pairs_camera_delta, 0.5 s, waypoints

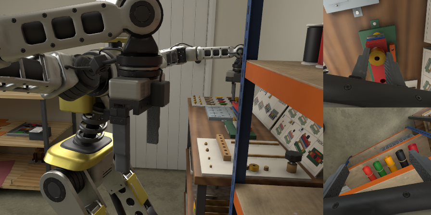R -36 67 462, -2 97 24, 33 -22 92, 110. L 346 -45 1287, -2 97 24, 89 13 -44, 27. Base. Camera 399, 2 -97 -24

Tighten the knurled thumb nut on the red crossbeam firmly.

R: position x=+0 y=+0 z=+0 | L: position x=-1 y=+0 z=+0 rotation rx=-1.3 ry=+66.1 rz=+16.5 grip=-27 | base forward=+0 left=+0 turn_left=+0.0
